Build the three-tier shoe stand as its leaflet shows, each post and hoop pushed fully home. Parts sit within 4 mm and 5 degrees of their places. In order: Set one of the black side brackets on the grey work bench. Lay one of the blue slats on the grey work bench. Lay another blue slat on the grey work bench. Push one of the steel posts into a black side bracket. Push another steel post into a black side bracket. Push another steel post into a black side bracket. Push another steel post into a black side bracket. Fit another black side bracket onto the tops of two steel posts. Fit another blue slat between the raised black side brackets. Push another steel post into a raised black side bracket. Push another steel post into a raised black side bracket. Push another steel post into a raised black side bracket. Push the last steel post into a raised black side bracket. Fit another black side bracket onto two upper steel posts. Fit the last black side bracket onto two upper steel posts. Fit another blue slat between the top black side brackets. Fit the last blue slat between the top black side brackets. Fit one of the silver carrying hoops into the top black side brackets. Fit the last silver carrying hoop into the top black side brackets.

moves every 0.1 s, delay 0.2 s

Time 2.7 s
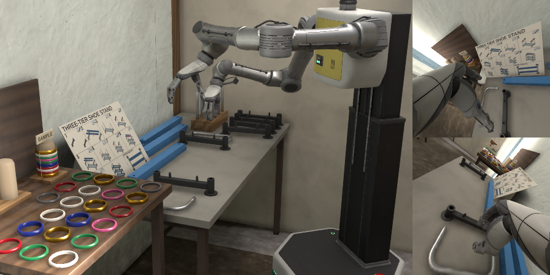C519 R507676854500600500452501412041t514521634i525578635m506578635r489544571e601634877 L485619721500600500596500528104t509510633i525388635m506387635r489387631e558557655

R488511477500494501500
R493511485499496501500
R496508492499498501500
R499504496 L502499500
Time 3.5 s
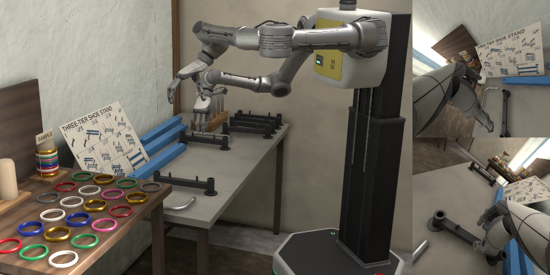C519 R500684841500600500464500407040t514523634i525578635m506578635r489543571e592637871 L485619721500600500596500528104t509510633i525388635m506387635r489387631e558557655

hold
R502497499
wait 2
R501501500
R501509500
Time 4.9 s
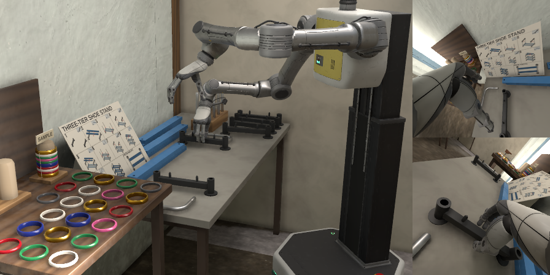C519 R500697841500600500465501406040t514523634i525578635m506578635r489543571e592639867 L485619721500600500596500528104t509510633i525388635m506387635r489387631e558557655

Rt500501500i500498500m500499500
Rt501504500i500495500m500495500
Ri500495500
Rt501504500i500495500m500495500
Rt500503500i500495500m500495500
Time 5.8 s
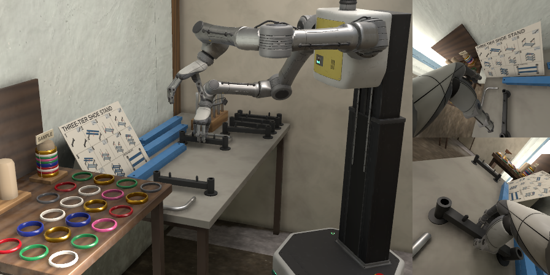C519 R500697841500600501465501406023t515529634i525568636m506569635r489543571e592639867 L485619721500600500596500528104t509510633i525388635m506387635r489387631e558557655

Rt500501500i500499500m500495500
Rt500504499i500497499m500498499
Rt501514496i499493497m500495497r500500497
Rt502523493i498489496m500491495
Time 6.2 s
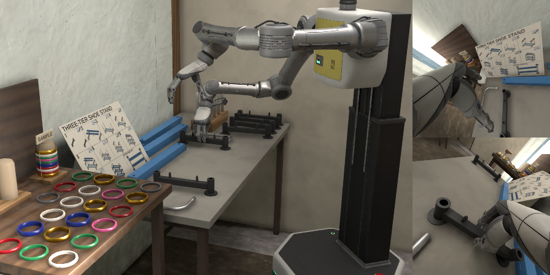C519 R500697841500600501465501406019t515530634i526565636m506565636r489543571e592639867 L485619721500600500596500528104t509510633i525388635m506387635r489387631e558557655

Rt502524492i498489496m500490495r500500497
R501497499t502524492i498488496m499489495r500500497
R501492499t502523492r500500497
R501487500t502523492r500500497
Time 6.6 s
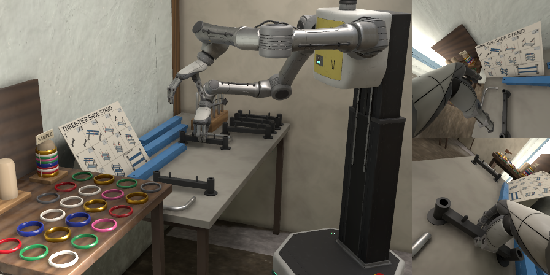C519 R500697841500600501465501406017t516532634i526565635m507565635r489544567e592639867 L485619721500600500596500528104t509510633i525388635m506387635r489387631e558557655

R501484500t502523492r500501497
R501485499t502523492r500501497
R501490499t502523492r500501497e497500498
Rt502523492
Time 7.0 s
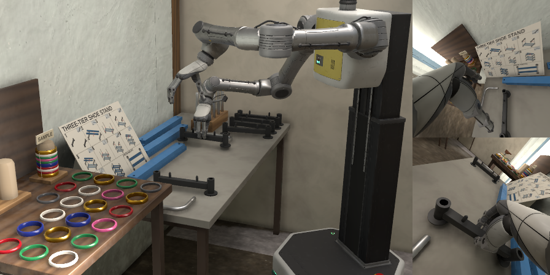C519 R500692841500600501465501406017t516532634i526565635m506565635r489544563e592638869 L485619721500600500596500528104t509510633i525388635m506387635r489387631e558557655

Rt502523492r500501498
Rt502523492
R502497498t502523492r500502499
R506492490t502523492
R511488479t502523492
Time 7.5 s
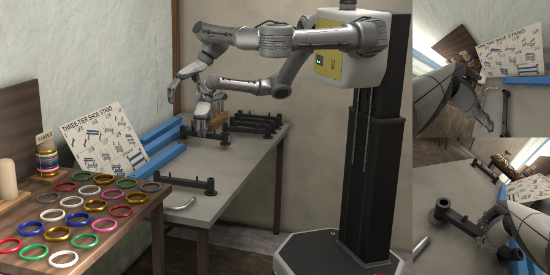C519 R500691841500600501465501406017t516532634i526565635m506565635r489546560e592639869 L485619721500600500596500528104t509510633i525388635m506387635r489387631e558557655

R517486467500498500500t502523492
R522487459500497499500t502523492
R524491455499497499500t502523492
R523497456499498500500t502523492e510513484
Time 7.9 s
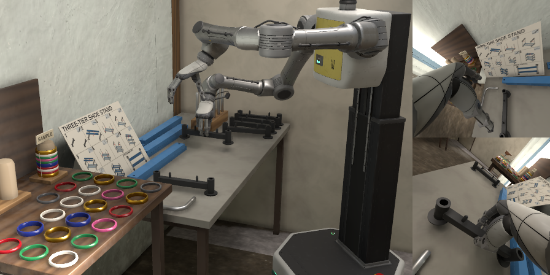C519 R506686828500600501467501406017t516532634i526565635m506565635r489547560e597641867 L485619721500600500596500528104t509510633i525388635m506387635r489387631e558557655

R519506462499498500500t502523492e510514482
R515513471t502523492
R509516483t502523492
R504515493t502523492
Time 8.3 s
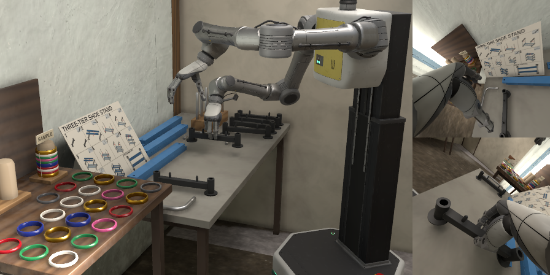C519 R514687813501600500469500405017t516532634i526565635m506565635r489547560e602646861 L486619721500600500596500528104t509510633i525388635m506387635r489387631e558557655

R502510497t502523492
R501504499t502523492
Rt501523492
Rt501523492
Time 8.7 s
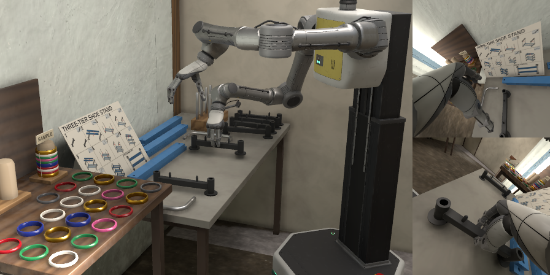C519 R515693810501600500469500405017t516532634i526565635m506565635r489547560e603647859 L485619721500600500596500528104t509510633i525388635m506387635r489387631e558557655

Rt501523492
Rt501523492
R501499500t501523492
R501502500t501523492
R500505500t501523492
R500506499t501523492
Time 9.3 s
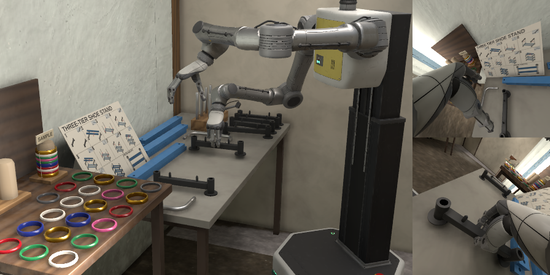C519 R515694810501600500469500405017t516532634i526565635m506565635r489547560e603647859 L485619721500600500596500528104t509510633i525388635m506387635r489387631e558557655

R501505499t501523492
R501504499t501523492
R501503500t501523492
Rt501523492
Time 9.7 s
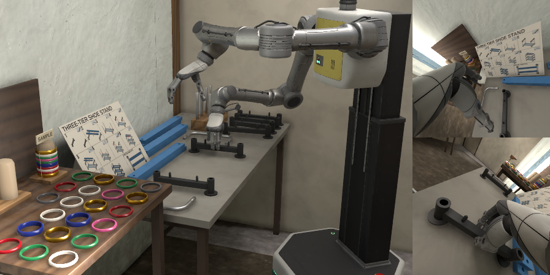C519 R515697810501600500469500405017t516532634i526565635m506565635r489547560e603648858 L485619721500600500596500528104t509510633i525388635m506387635r489387631e558557655

Rt501523492
Rt501523492
R501499499t501523492
Rt501523492
Rt501523493m500490496
Rt501523493
Rt501523492
R501500499t501523492
Rt501523492
Rt501523492
Rt501523492
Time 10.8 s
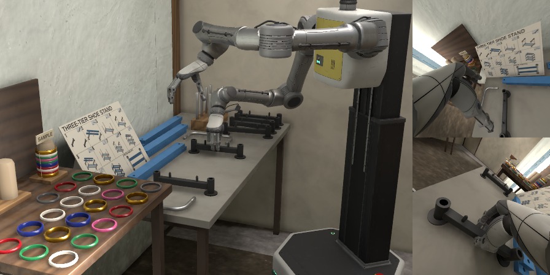C519 R515697810501600500469500405020t515530634i526566636m507566635r489547560e603648858 L485619721500600500596500528104t509510633i525388635m506387635r489387631e558557655

Rt500512497i499493498m500495498
Rt500501500i500500501m500499500
Rt500499500i500501500m500501500
hold
Rt500500499i500501499m500501499
Rt500499500i500501500m500501500
Rt499496500i500506500m500506500
Rt499492500i500510500m500510500r500498505
Rm500509500
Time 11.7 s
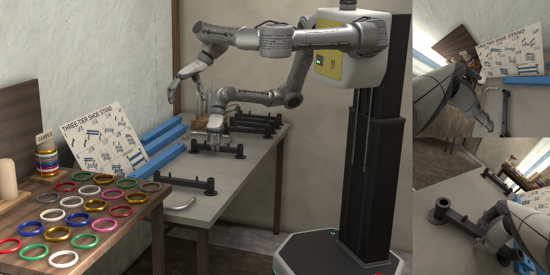C519 R515697810501600500469500405027t515528634i526570636m507570635r489547560e603648858 L485619721500600500596500528104t509510633i525388635m506387635r489387631e558557655

Rt500497500r500499506
Rt500501500r500499506
Rr500499505
Rr500499504
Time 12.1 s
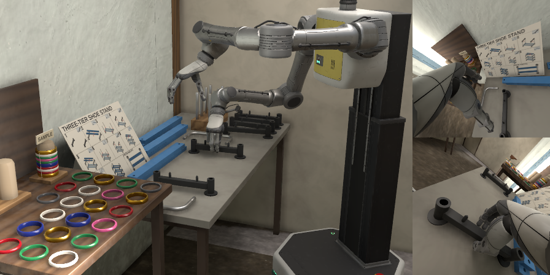C519 R515697810501600500469500405038t514523634i526577635m507577635r489545568e603648858 L485619721500600500596500528104t509510633i525388635m506387635r489387631e558557655

hold
hold
R501488499 L506496489
R501476499 L512494478
R501466499e494496505 L518491466500501501500
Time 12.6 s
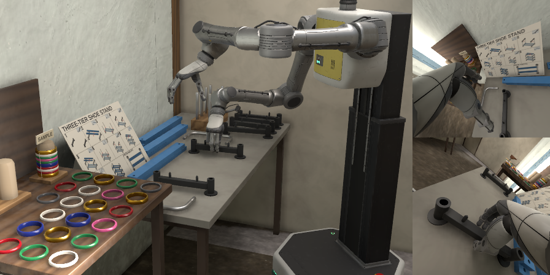C519 R515697810501600500469500405037t514524634i526577635m507577635r489544571e603648858 L486619721500600500596500528104t509510633i525388635m506387635r489387631e559557654

R501461499t500498500i499502500m500502500e492495505 L521490460500502501500
R501456499t499495500i499506500m500506500e488494507 L522489456500503500500
R500455499t499491500i500509500m500509500 L522489455500504500500
R499459500499502499500t498490500i500510500m500510500 L523488454500505501500
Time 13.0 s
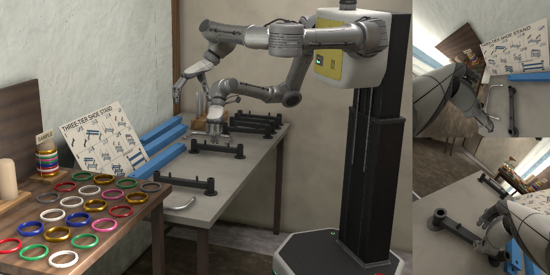C519 R515682810500600500469500405039t514523634i526578635m507579635r489544571e601645861 L493615706499600500596501526104t509510633i525388635m506387635r489387631e569554638

R499465499499503499500 L524488454500505501500
R500472499500504500500 L525488454500506501500
R500478499500503500500 L525488455500506501500
R500487499 L525488456500505501500
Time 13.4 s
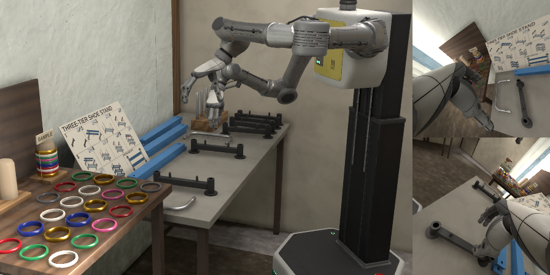C519 R514666810501600499466499406060t512513634i525589636m507589635r489544571e596643864 L502611687497600500598503519104t509510633i525388635m506387635r489387631e587550622

L525488456500505501500
L526487457500506501500
L527487457500505501500
L526488458500504501500
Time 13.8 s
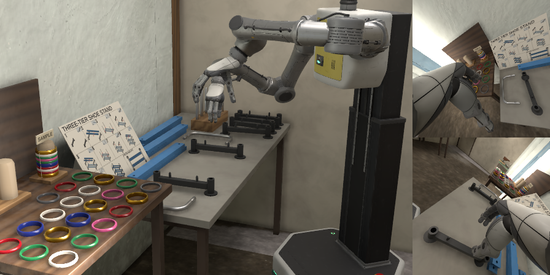C519 R514662809501600499464499407061t512512634i525589636m507590635r489544571e595642865 L513606668494600499599506510104t509510633i525388635m506387635r489387631e608547610

L524489461500503500500
L521489466500502500500
L518491472
L514493478500501500500
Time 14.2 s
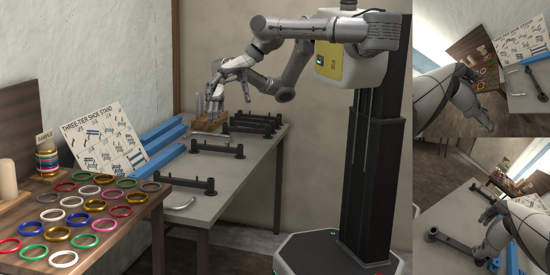C519 R514662809501600499465499407061t512512634i525589636m507590635r489544571e595642865 L525600649493600499600507504104t509510633i525388635m506387635r489387631e628543605

L511495484
L506497492
hold
L501499501
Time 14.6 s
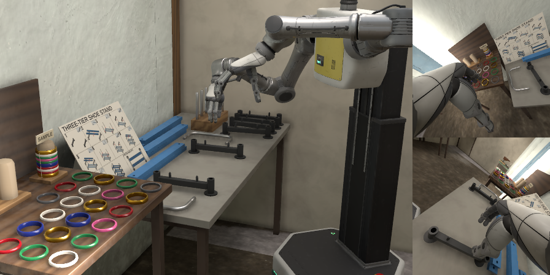C519 R514662809501600499465499407061t512512634i525589636m507590635r489544571e595642865 L529598642493600500600507503104t509510633i525388635m506387635r489387631e636541604

L501499501
hold
hold
R501499501
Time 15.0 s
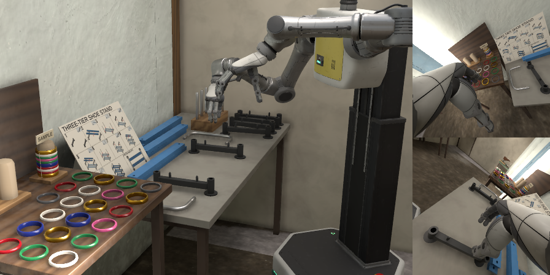C519 R514662809501600499465499406061t512512634i525589636m507590635r489544571e595642865 L529598642493600500600507503104t509510633i525388635m506387635r489387631e636541604

R501499502 L502498501
hold
hold
hold
B501500499
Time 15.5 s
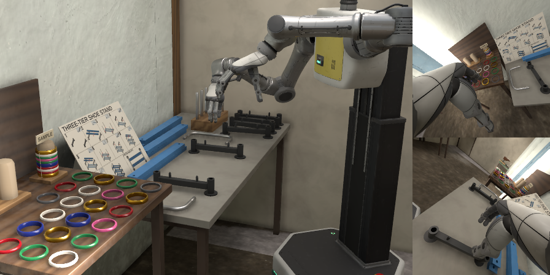C519 R514662810501600499465499406061t512512634i525589636m507590635r489544571e595642865 L529598642493600500600507503104t509510633i525388635m506387635r489387631e636541604

B505503491
B514507475
B523511458
R498501499 L497502499 B531514445
B536516436
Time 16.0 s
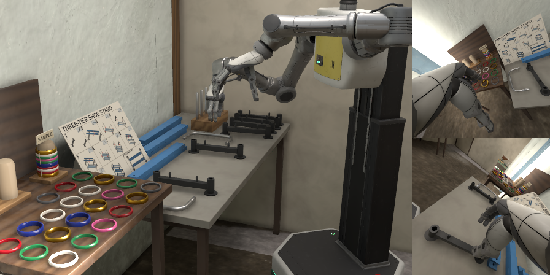C519 R514661814500600499460499408061t512512634i525589636m507590635r489544571e598642864 L521597645492600500600508498104t509510633i525388635m506387635r489387631e620541601

B538517433
L503498502500500500500 B536516436
B531514445
B523511458
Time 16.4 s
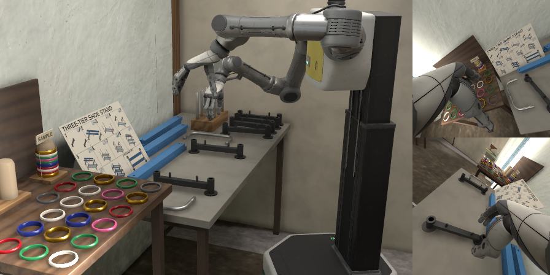C519 R512662827501600499443500418061t512512634i525589636m507590635r489544571e605642862 L487598660493600501598507480104t509510633i525388635m506387635r489387631e577541599

L503497501 B514507473
hold
hold
hold
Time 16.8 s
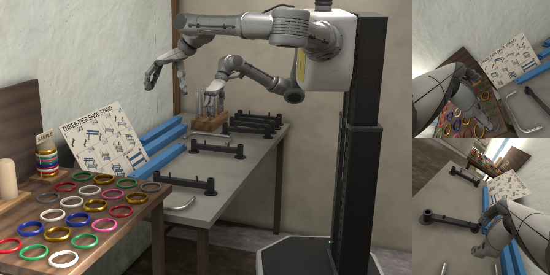C519 R514662836500600499435499424061t512512634i525589636m507590635r489544571e609642860 L470598673494600502595507469104t509510633i525388635m506387635r489387631e558541601

hold
hold
hold
hold
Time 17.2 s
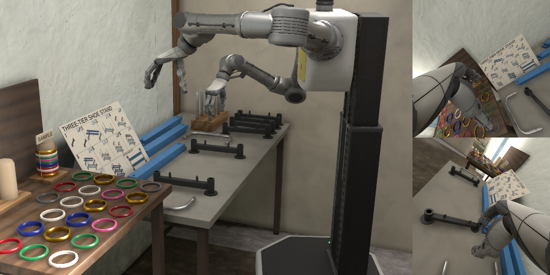C519 R514662836500600499435499424061t512512634i525589636m507590635r489544571e609642860 L471598673493600502595507469104t509510633i525388635m506387635r489387631e558541601

hold
hold
hold
R499487500500502500500
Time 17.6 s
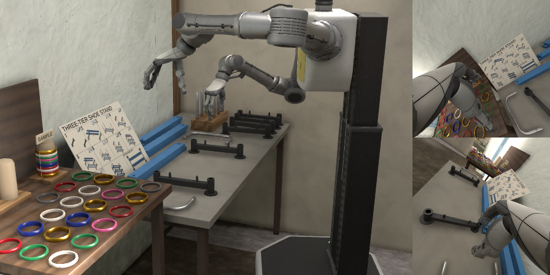C519 R514662836500600499435499424061t512512634i525589636m507590635r489544571e609642860 L471598673493600502595507469104t509510633i525388635m506387635r489387631e558541601

R498474500500505500500
R497462499500508500500
R496454498500509500500e479493507
R493449498500511500500e472492507
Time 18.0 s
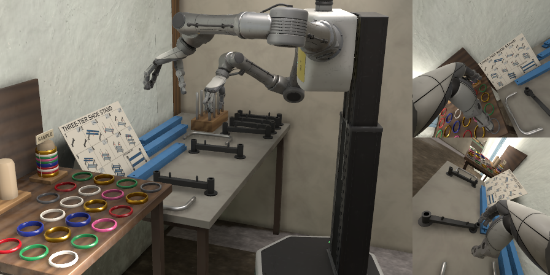C519 R513652836500600499430500429061t512512634i525589636m507590635r489544571e606640862 L471598673493600502595507469104t509510633i525388635m506387635r489387631e558541601

R489449498500513500500e466489508
R483451497500513500500e464479517
R477454494500514500500e461472520
R471462487500514500500e458470518
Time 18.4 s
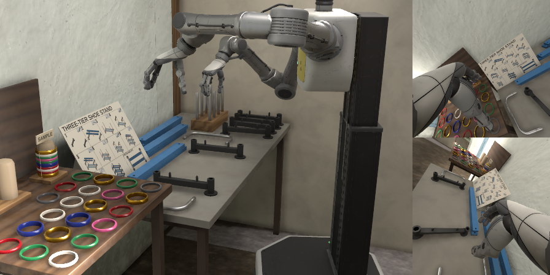C519 R508631834500600499418500442061t512512634i525589636m507590635r489544571e593635867 L471598672493600502595507469104t509510633i525388635m506387635r489387631e558541601

R466470480500515500500e455473509
R464478473500516500500e451483494
R464483467499515501500e452484489
R466488462499515501500e454484487
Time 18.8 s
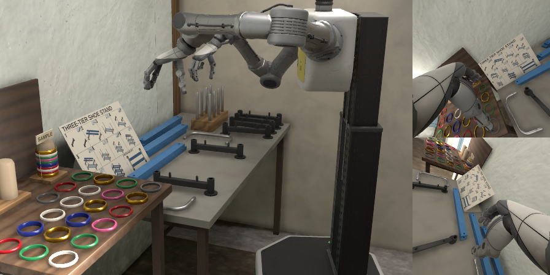C519 R495618828501600500409501460061t512512634i525589636m507590635r489544571e573624870 L471598673493600502595507469104t509510633i525388635m506387635r489387631e558541601

R467491461500516501500e454486480
R468494459500516501500e455484478
R469496458500515501500e457486473
R470500459500515501500
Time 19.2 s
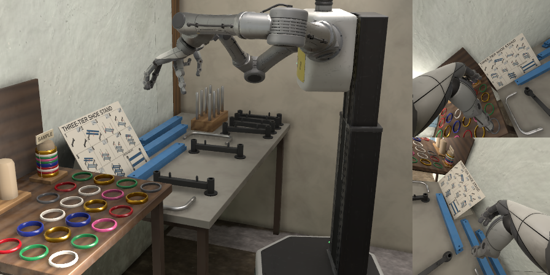C519 R479613810501600499401501485061t512512634i525589636m507590635r489544571e553616863 L471598673493600502595507469104t509510633i525388635m506387635r489387631e559541601

R470505458500515501500
R472514459500514501500
R475523462500513501500
R478532468501513501500
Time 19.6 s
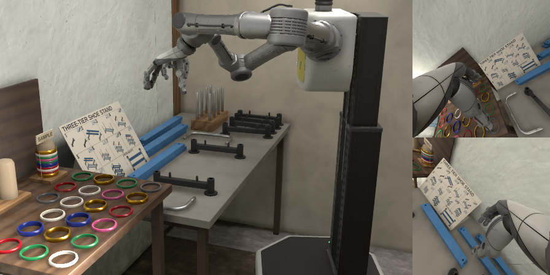C519 R467614795501600499400501505061t512512634i525589636m507590635r489544571e538615847 L471598672493600502595507469104t509510633i525388635m506387635r489387631e559541601

R482540473501512501500
R486546478500511501500
R489549482500510501500e504517478
R492551486500509501500e506516481
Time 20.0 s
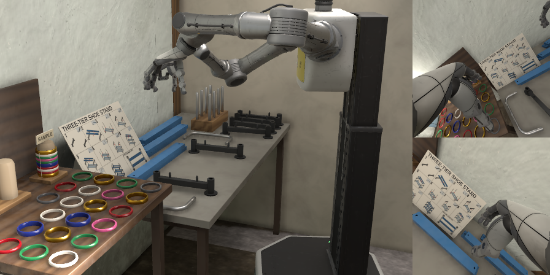C519 R457631780501600500403501526061t512512634i525589636m507590635r489544571e535620833 L471598672493600502595507469104t509510633i525388635m506387635r489387631e559541601

R494552489500508501500e509517483
R496553492e513521482
R497554494500502500500e515521484
R499554495e514517488
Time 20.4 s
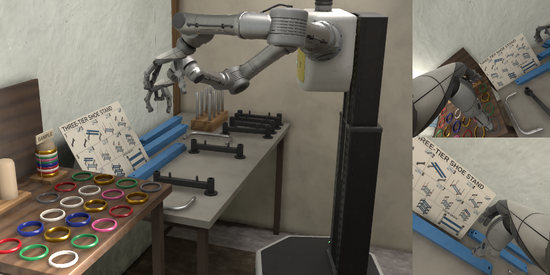C519 R453650776500600500407500536061t512512634i525589636m507590635r489544571e538627826 L471598672493600502595507469104t509510633i525388635m506387635r489387631e559541601

R500551497
R501546499
R502539499
R502531499
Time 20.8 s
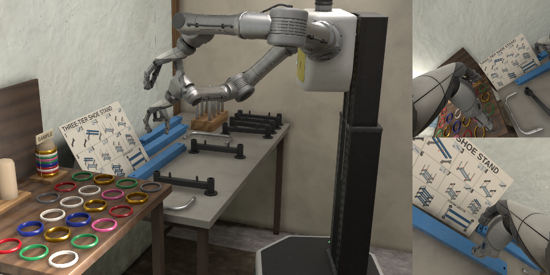C519 R452671774501600501407500538061t512512634i525589636m507590635r489544571e543632821 L471598672493600502595507469104t509510633i525388635m506387635r489387631e559541601

R502523500
R502513501
R502506501
hold
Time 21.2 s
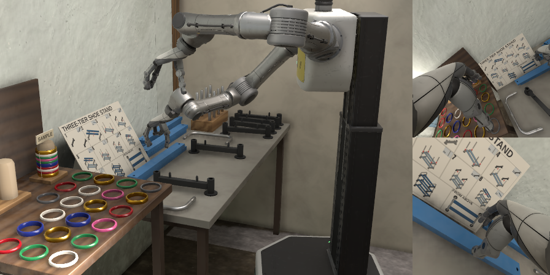C519 R452683774501600501407500537061t512512634i525589636m507590635r489544571e545635819 L471598672493600502595507469104t509510633i525388635m506387635r489387631e559541601

hold
hold
R502509500
R502520500499500501500
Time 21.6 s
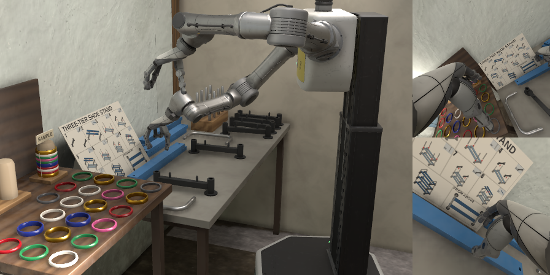C519 R452684774500600500407500537061t512512634i525589636m507590635r489544571e546635819 L471598672493600502595507469104t509510633i525388635m506387635r489387631e559541601

R501525500e502503496
R501524500e501501495
R501520501
R502515501
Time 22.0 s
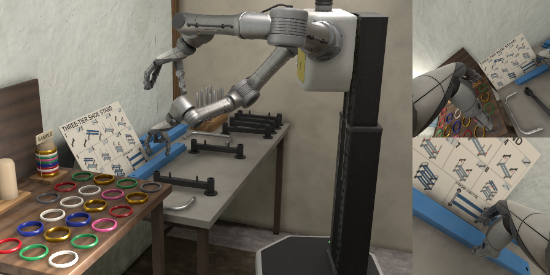C519 R452693773500600500407500537061t512512634i525589636m507590635r489544571e547637818 L471598672493600502595507469104t509510633i525388635m506387635r489387631e559541601

R502508501
hold
hold
Rt500503500i500498500m500498500
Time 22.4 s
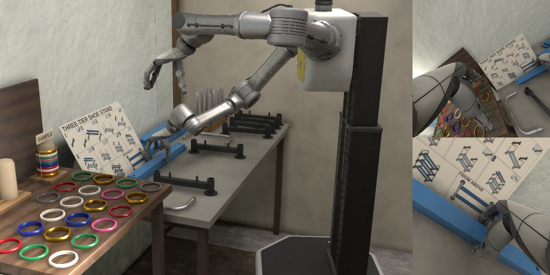C519 R452698773500600500407500537061t512512634i525589636m507590635r489544571e548637817 L471598672493600502595507469104t509510633i525388635m506387635r489387631e559541601

Rt501506500i500495500m500495500
hold
Rt501504500i500495500m500495500
Rt501504500i500495500m500495500
Ri500495500m500495500
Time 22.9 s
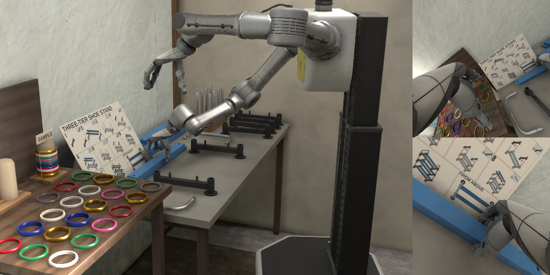C519 R452698773500600500407500537052t513517634i525585636m507585635r489544571e548637817 L471598672493600502595507469104t509510633i525388635m506387635r489387631e559541601

Rt501503500i500495500m500495500
Rt501503500i500495500m500495500
Rt500499500i500499500m499500500
Rt501510499i500496499m500497499r500500499
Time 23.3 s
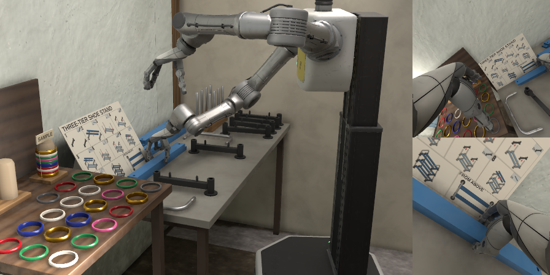C519 R452698773500600500407500537043t514520634i525579636m507579635r489544571e548637817 L471598672493600502595507469104t509510633i525388635m506387635r489387631e559541601

Rt502520496i499492498m500492497r500500497
Rt502527493i499488497m500489496
Rt502525493r500500497
R500493500t502525494i499486497m499487497r500500497
R501486500t502525494r500500497
